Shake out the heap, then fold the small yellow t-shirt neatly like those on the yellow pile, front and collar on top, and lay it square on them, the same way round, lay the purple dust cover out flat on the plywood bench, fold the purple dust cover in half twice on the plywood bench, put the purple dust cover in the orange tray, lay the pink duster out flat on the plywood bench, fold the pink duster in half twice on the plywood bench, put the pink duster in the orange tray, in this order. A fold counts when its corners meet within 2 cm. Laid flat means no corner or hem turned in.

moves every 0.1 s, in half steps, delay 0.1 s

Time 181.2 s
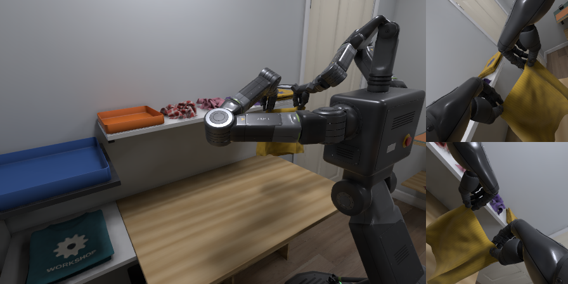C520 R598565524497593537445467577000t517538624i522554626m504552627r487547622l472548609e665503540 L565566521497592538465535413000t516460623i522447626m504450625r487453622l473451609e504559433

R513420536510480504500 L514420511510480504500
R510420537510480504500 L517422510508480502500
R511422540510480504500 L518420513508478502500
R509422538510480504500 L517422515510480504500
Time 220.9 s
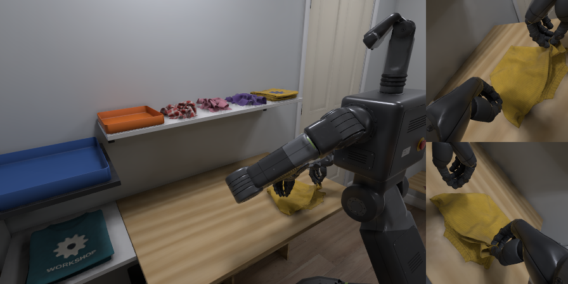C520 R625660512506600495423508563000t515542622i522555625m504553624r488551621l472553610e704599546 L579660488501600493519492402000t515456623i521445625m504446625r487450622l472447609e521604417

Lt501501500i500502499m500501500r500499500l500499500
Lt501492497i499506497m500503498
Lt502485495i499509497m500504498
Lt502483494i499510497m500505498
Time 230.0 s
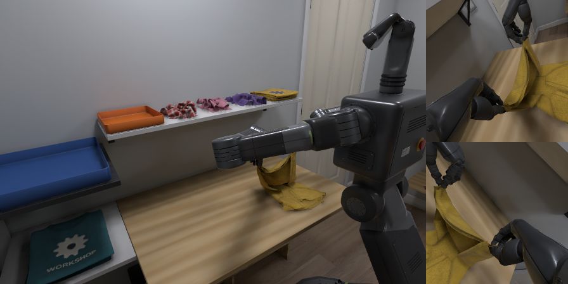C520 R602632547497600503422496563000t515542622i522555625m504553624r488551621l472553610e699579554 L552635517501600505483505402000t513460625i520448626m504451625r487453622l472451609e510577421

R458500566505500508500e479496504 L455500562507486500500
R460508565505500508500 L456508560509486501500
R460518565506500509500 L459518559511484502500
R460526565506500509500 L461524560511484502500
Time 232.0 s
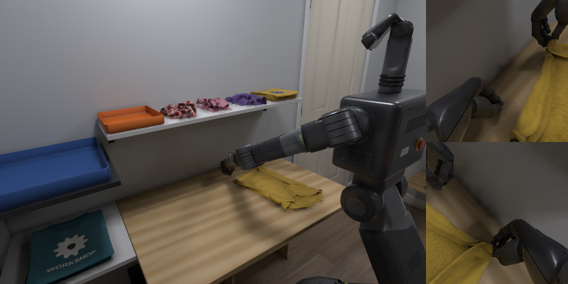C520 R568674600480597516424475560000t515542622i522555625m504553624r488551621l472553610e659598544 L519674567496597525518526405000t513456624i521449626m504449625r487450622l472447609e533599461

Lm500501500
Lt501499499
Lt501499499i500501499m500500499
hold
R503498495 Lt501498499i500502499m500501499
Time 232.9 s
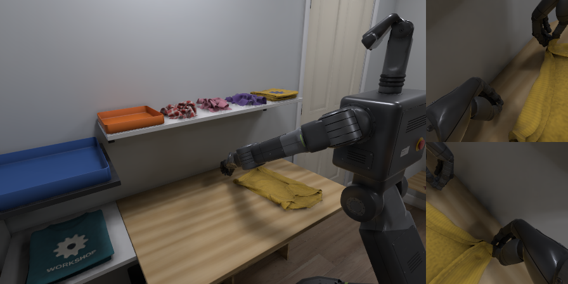C520 R568674599480597516425474560000t515542622i522555625m504553624r488551621l472553610e658598543 L519675567495597525518526405000t514456624i522448626m504449625r487450622l472447609e534600462

L504496498
Li500502499
L507494497t501498499r500499500l500499500
L511484493496496500500t501504500i500496500m500495500r500494500l500494500
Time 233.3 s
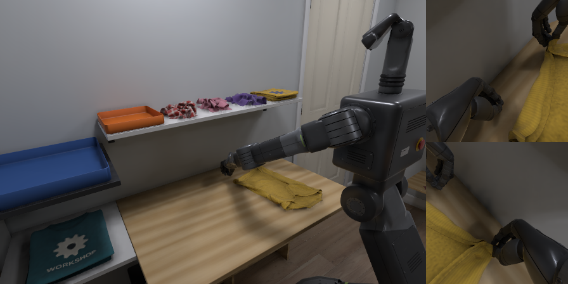C520 R568674599480597516425474560000t515542622i522555625m504553624r488551621l472553610e658598543 L519674567495597525518526405000t514456624i522448626m504449625r487449622l472447609e534600462

L517474487492494498500t500514501i501488501m500488501r500486501l500488500e487492487
L523464481488490497500t500518501i500484501m500484501r501489500l501489500e481486486
L526466476484488495500i499487500m500488500r501492499l500492500
L532476475483486494500r500494499l500493500
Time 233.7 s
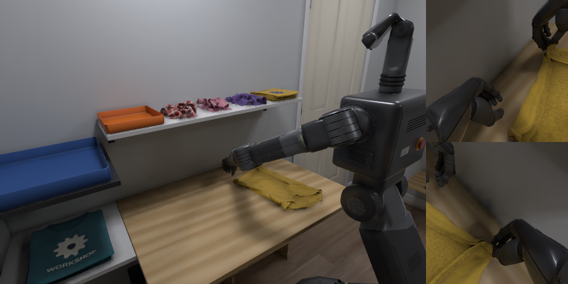C520 R568674599480597516425474560000t515542622i522555625m504553624r488551621l472553610e658598543 L523670564496598519524519405019t514470624i523436626m504437626r488438622l473436609e531599459

L533488473482486496500
L535500470482488496500t501501500
L533510469483490494500t501500500
L528522473486492496500t501499500i500501500
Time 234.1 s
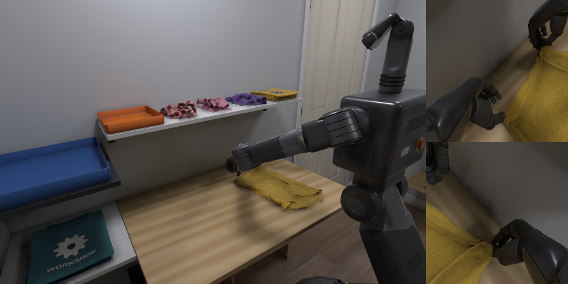C520 R568674599480597516425474560000t515542622i522555625m504553624r488551621l472553610e658598543 L529668558498600506533506406027t514475624i521432626m504433625r488433621l472430609e529598457

R502496497 L523528481490496496500
L514526488
L507518493
L505510496
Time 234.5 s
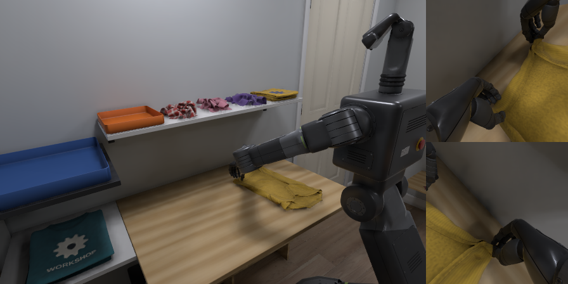C520 R568674599480597516425474560000t515542622i522555625m504553624r488551621l472553610e658598543 L533674554500600500536500407026t515474624i521432626m504433625r487432621l472430609e531600457

hold
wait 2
L501500498
L501506498
L501514498
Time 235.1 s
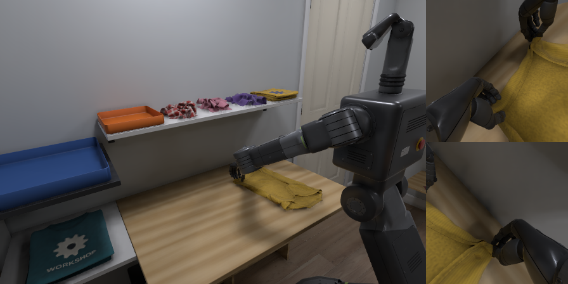C520 R568674599480597516425474560000t515542622i522555625m504553624r488551621l472553610e658598543 L533675554500600500536500407026t515474624i521433626m504433625r487432621l472430609e531601457

L503516499
L501514498
L501508498
L501504498
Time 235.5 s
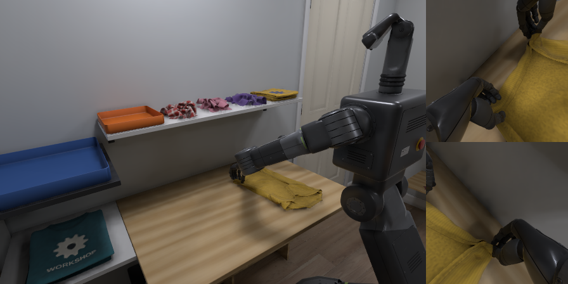C520 R569674599480597516425474560000t515542622i522555625m504553624r488551621l472553610e658598543 L533678554500600500536500407026t515474624i521433626m504433625r487432621l472430609e533602457

hold
L501502498
Lm500499501
L501502498i500501500r500503500l500503500
L500502500t501493499i500504499m500501500r500506500l500506500
L499502502t501486497i499507498m500503499
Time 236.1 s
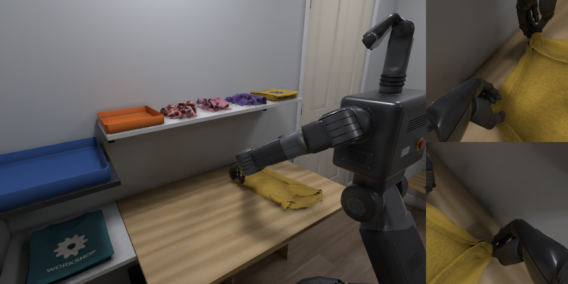C520 R569674599480597516425474560000t515542622i522555625m504553624r488551621l472553610e658598543 L533679554500600501536501407025t515474624i521434625m504434625r487433621l472431609e533602457

L501502503t501483495i499509498m500504499r500504500l500504500
L500500504t501487496r500503500l500503500
L499500506i500505499m500502500
L499500506t500496499i500504499m500502500r500502500l500502500
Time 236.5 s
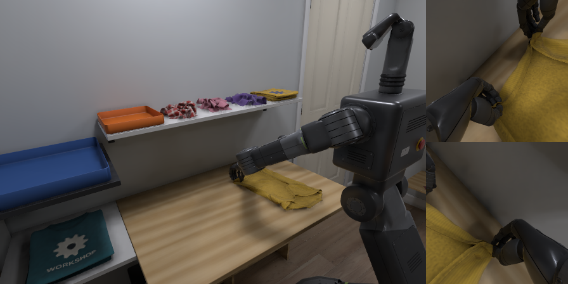C520 R568674599480597516425474560000t515542622i522555625m504553624r488551621l472553610e658598543 L533679555500600501536500407003t516458620i520442624m504438624r487439621l472437609e534602458

L499500506r500502500l500502500
L499500506t500496499i500504499m500501500r500502500l500502500
L498500503t500495498m500501500r500502500l500502500
Li500504499r500502500
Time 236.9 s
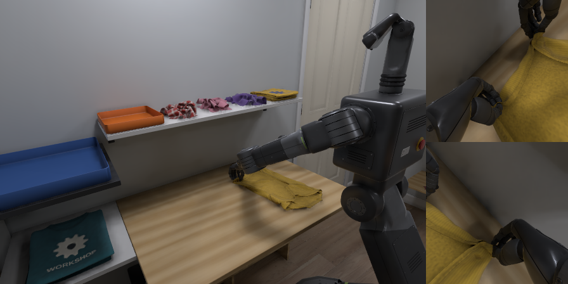C520 R569674599480597516425474560000t515542622i522555625m504553624r488551621l472553610e658598543 L532679557500600500536500407000t516458621i521443623m504441623r487441621l472440609e535602460

Ll500502500
Lt500494498
L501500498i500505499m500501501r500501500
hold
Lr500501500
Lt501492498i500505499m500501500r500502500l500501500
hold
Lm500501500
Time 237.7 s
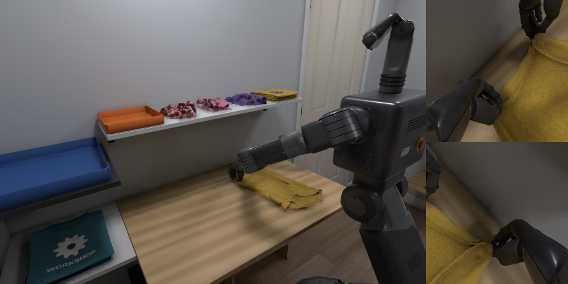C520 R569674599480597516425474560000t515542622i522555625m504553624r488551621l472553610e658598543 L532679557500600501536500407000t516458621i521444624m504443624r487445622l472443609e535602460

Lt500491497i499507498m500502500r500501500l500502500
Lr500501500
Lr500502500
L499496497i500508497m500502499l501501500
L497486498502498501500t501490496
L493476500503498502500
L493468503505500503500
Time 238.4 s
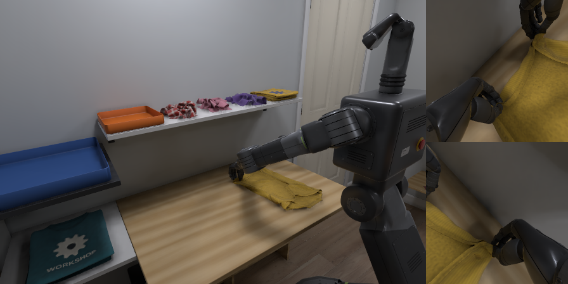C520 R569674599480597516425474560000t515542622i522555625m504553624r488551621l472553610e658598543 L532678557500600501536501407000t516457622i521444625m504444624r487447622l473445609e534602460

L491468506505500503500
L489472507507502504500
L486476512507502504500
L482480517510504504500
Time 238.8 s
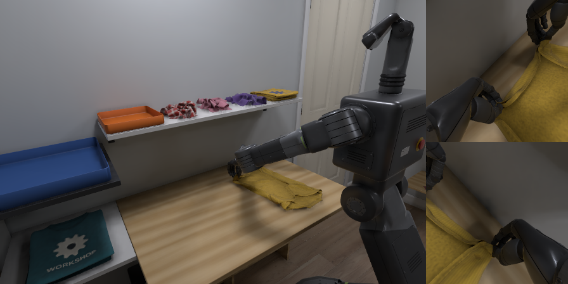C520 R568674599480597516425474560000t515542622i522555625m504553624r488551621l472553610e658598543 L530673559498600505536505407000t516457622i521444625m504445624r487448622l473445609e532600459

L486486519510504504500
L489490514508504502500
L495492509
hold
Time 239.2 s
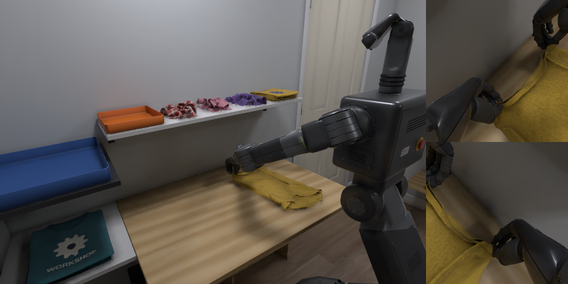C520 R568674599480597516425474560000t515542622i522555625m504553624r488551621l472553610e658598543 L526670562496599510533511406000t516457622i521444625m504445624r487448622l473445609e532600459

hold
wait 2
R503500499 L495504501503502502500
R501504503 L489510507508504502500
R498506503 L486514512508504502500
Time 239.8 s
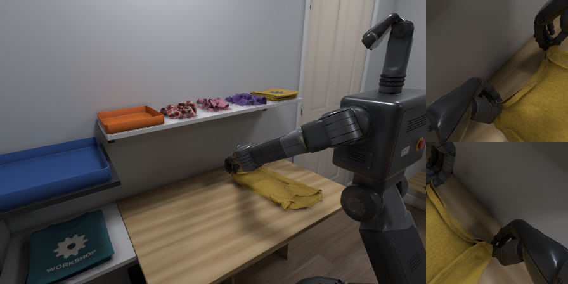C520 R569674599480597516425474561000t515542622i522555625m504553624r488551621l472553610e658598543 L525670563495599512532513406000t516457622i521444625m504445624r487448622l473445609e533600460

R498504503 L486512512508504502500
R499504502 L486512512508504502500
R501504503 L488512509508502502500
L492508505506502501500
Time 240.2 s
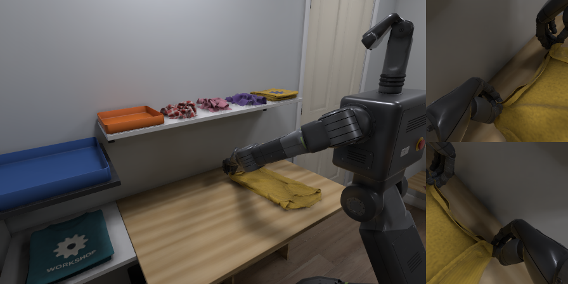C520 R568676601480597516425474560000t515542622i522555625m504553624r488551621l472553610e654598542 L522673566494598517529518406000t516457622i521444625m504445624r487448622l473445609e535601462

hold
L501496498502500501500
L503496499
hold
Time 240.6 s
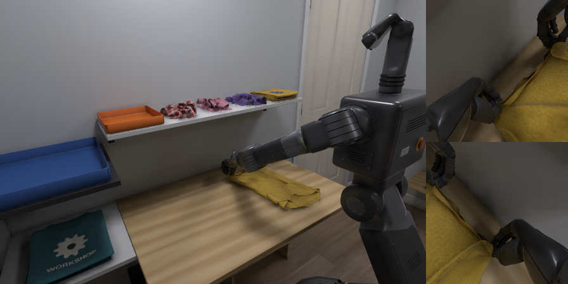C520 R568676601480597516425474560000t515542622i522555625m504553624r488551621l472553610e653598541 L521674567494598520528521406000t516457622i521444625m504445624r487448622l473445609e536602462

hold
hold
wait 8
R503496499t501510496i499493497r500501501l500501500
R502496501t501502499i499498499m500503501r499505501l500505500
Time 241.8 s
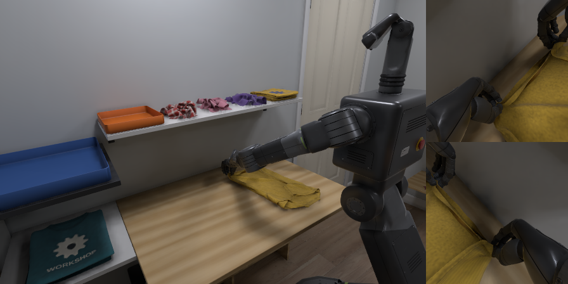C520 R568676601480597516425474560000t515542622i522555625m504553624r488551621l472553610e653598541 L521674567494598520529521407000t516457622i521444625m504445624r487448622l473445609e536602462

R501496503t500492502i499505500m500508502r500508500l500511500
R500494504i500504500m500506501r500508500l500505500
R499494506t500485502i500510500m500509501r500511500l499510500
R498494508t500488501i500509500m500508500r500510500l501507500
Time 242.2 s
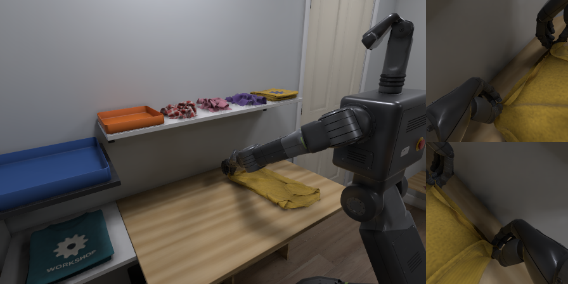C520 R567676602480597516425474560007t515537624i521559625m504559625r488558622l472561610e651597540 L521674567494598520529521407000t516457622i521444625m504445624r487448622l473445609e536602462

R496492507t500492500l501507500e470508477 Le500494504
R498494508l501505499e461512467
Re461506464
R505508496
